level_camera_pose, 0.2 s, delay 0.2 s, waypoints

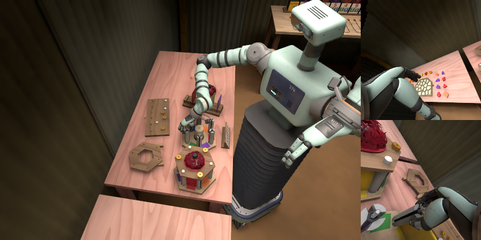R 1 995 781, 0 100 0, -97 0 -23, 26, tips 13 18 105, 20 56 105, 6 57 105. L 270 458 287, 0 100 0, 90 0 44, 81, tips 13 10 103, 18 -89 104, 3 -90 105. Base. Camera 1987, -3 76 66, 100 3 0
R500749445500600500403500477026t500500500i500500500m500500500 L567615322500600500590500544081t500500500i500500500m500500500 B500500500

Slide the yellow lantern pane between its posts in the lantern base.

R500749445500600501403500477010t501507498i500498500m500497499 L568615322500600500590500544081 B500500501
